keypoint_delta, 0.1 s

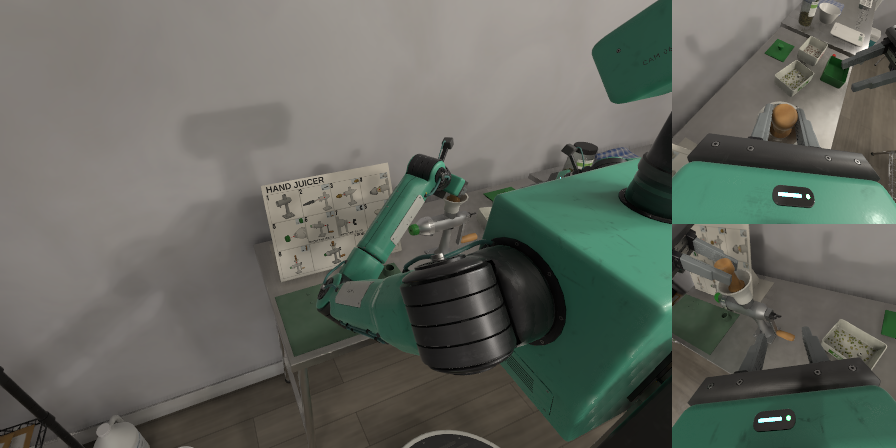R 528 547 855, -66 57 49, 59 -1 81, 52. L 344 533 875, 62 57 54, 66 0 -75, 32. Base. Camera 796, -1 60 80, 100 1 0

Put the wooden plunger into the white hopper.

R500500500 L500505500492500509508500490 B500500500
